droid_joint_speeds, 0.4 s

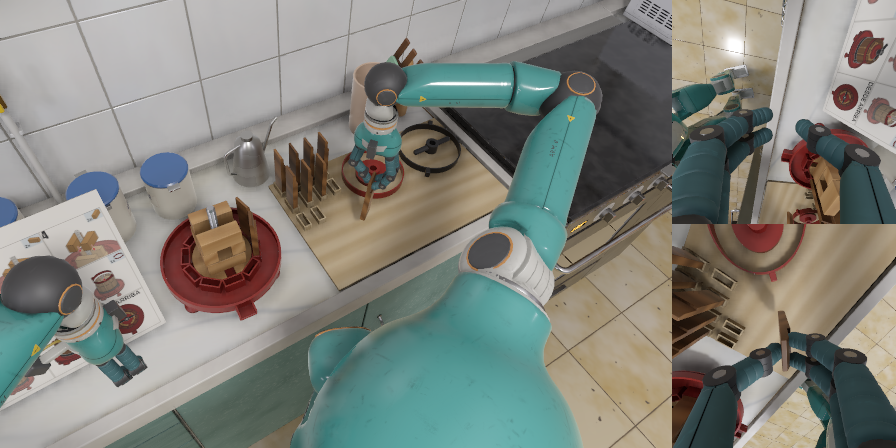R joints 61 101 -46 120 -77 87 19, 352 -389 174, -2 -1 -100, -95 -31 2, 2, tips 0 -9 145, 12 11 146, -12 10 146. L joints 106 72 -78 118 -72 82 57, 399 166 222, 2 -9 -100, 98 -19 4, 22, tips 0 20 145, 12 -19 147, -12 -19 146. Torso joints 474. Base. Camera 27 196 924, 33 -48 -81, -77 -63 6

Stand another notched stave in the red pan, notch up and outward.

[0.48, -0.50, -0.09, 0.06, -0.03, 0.32, 0.96, 1.00, 0.000, 0.000, 0.000, 0.000, 0.000, 0.000, 0.000, 0.000, 0.000, 0.02, 0.01, 0.01, 0.01, 0.01, 0.01, 0.01, 0.82, 0.000, 0.000, 0.000, 0.000, 0.000, 0.000, 0.000, 0.000, 0.000, -0.003, 0.000, 0.000, 0.000]
